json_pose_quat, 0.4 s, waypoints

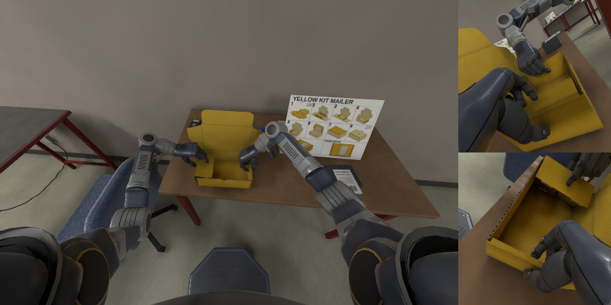R 494 -88 42, -19 -8 -98, 6 99 -10, 3, tips 14 27 123, 19 44 118, 6 45 63, -10 44 56, -22 42 50. L 507 124 81, -2 -50 -87, -7 87 -50, 32, tips 14 -12 125, 16 -72 125, 6 -46 79, -10 -40 66, -21 -39 59. Base. Head 0 52. Camera 108 0 664, 62 0 -78, 0 -100 0
{"right": {"position": [0.494, -0.088, 0.042], "rotation": [0.095, -0.034, -0.994, 0.046], "gripper": 0.003, "thumb": [0.014, 0.027, 0.123], "index": [0.019, 0.044, 0.118], "middle": [0.006, 0.045, 0.063], "ring": [-0.010, 0.044, 0.056], "little": [-0.022, 0.042, 0.050]}, "left": {"position": [0.507, 0.124, 0.081], "rotation": [0.021, 0.030, -0.965, 0.258], "gripper": 0.032, "thumb": [0.014, -0.012, 0.125], "index": [0.016, -0.072, 0.125], "middle": [0.006, -0.046, 0.079], "ring": [-0.010, -0.040, 0.066], "little": [-0.021, -0.039, 0.059]}, "base": [0.000, 0.000, 0.000], "head": [-0.001, 0.899]}

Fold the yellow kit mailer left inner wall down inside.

{"right": {"position": [0.493, -0.086, 0.037], "rotation": [0.095, -0.034, -0.994, 0.039], "gripper": 0.000, "thumb": [0.018, 0.060, 0.110], "index": [0.023, 0.028, 0.107], "ring": [-0.010, 0.043, 0.056], "little": [-0.021, 0.042, 0.051]}, "left": {"position": [0.508, 0.124, 0.081], "rotation": [0.022, 0.030, -0.966, 0.257], "gripper": 0.029, "thumb": [0.016, -0.016, 0.124], "index": [0.015, -0.078, 0.125], "middle": [0.006, -0.044, 0.075], "little": [-0.021, -0.039, 0.060]}, "base": [0.000, 0.000, 0.001]}
